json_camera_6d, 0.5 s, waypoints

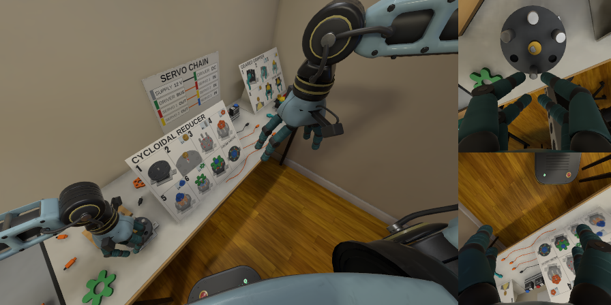R 140 -18 382, 0 65 76, -96 20 -17, 112, tips 19 -66 131, 19 66 131, -19 66 131, -19 -66 131. L -286 271 469, 5 76 65, 94 -25 21, 20, tips 19 16 131, 19 -20 131, -19 -12 131, -19 12 131. Base. Camera 629, 0 -65 -76
{"right": {"position": [0.140, -0.018, 0.382], "rotation": [0.263, 0.731, -0.629, -0.965, 0.198, -0.173], "gripper": 0.112, "thumb": [0.019, -0.066, 0.131], "index": [0.019, 0.066, 0.131], "middle": [-0.019, 0.066, 0.131], "ring": [-0.019, -0.066, 0.131]}, "left": {"position": [-0.286, 0.271, 0.469], "rotation": [-0.323, -0.598, 0.733, 0.945, -0.248, 0.214], "gripper": 0.020, "thumb": [0.019, 0.016, 0.131], "index": [0.019, -0.020, 0.131], "middle": [-0.019, -0.012, 0.131], "ring": [-0.019, 0.012, 0.131]}, "base": [0.000, 0.000, 0.000]}

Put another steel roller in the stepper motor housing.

{"right": {"position": [0.140, -0.018, 0.382], "rotation": [0.263, 0.732, -0.628, -0.965, 0.198, -0.174], "gripper": 0.112, "thumb": [0.019, -0.066, 0.131], "index": [0.019, 0.066, 0.131], "middle": [-0.019, 0.066, 0.131], "ring": [-0.019, -0.066, 0.131]}, "left": {"position": [-0.369, 0.209, 0.510], "rotation": [-0.324, -0.597, 0.734, 0.945, -0.248, 0.215], "gripper": 0.023, "thumb": [0.019, 0.020, 0.131], "index": [0.019, -0.019, 0.131], "middle": [-0.019, -0.019, 0.131], "ring": [-0.019, 0.019, 0.131]}, "base": [0.000, 0.000, 0.000]}
